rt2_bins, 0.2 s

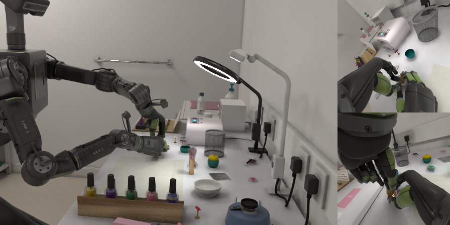R 555 -48 20, 25 78 -57, 97 -21 14, 24, tips 14 28 124, 23 67 126, 6 65 125, -10 43 56, -22 42 51. L 553 -43 60, 0 0 -100, -63 -78 0, 26, tips 15 -26 125, 24 -67 125, 6 -67 125, -10 -40 66, -22 -40 58. Base. Camera 419 -1368 455, 13 97 -21, 99 -13 3

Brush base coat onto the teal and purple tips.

0 128 128 128 128 128 128 232 128 128 128 128 128 128 128 128 128 128 128 128 128 128 128 129 128 128 128 128 57 185 128 128 128 128 128 128 128 128 128 128 128 128 128 128 128 128 128 128
